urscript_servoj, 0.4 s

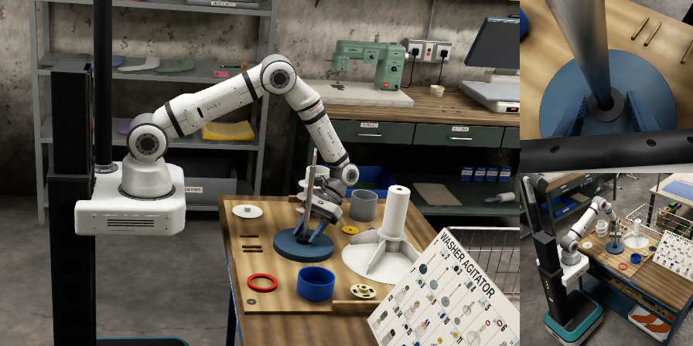R joints 1 55 92 -26 71 -21, 520 -100 49, -54 -41 -73, -61 79 0, 50. Torso joints 513. Base. Camera 88 -1752 917, 16 91 -37, 99 -13 9
servoj([0.0139, 0.9570, 1.6127, -0.4615, 1.2421, -0.3665])
rq_move(138)
set_torso([0.513])
set_base([0.000, 0.000, 0.0000])

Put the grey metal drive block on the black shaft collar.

servoj([0.0100, 0.9545, 1.5972, -0.4527, 1.2604, -0.3708])
rq_move(133)
set_base([0.000, 0.000, -0.0001])
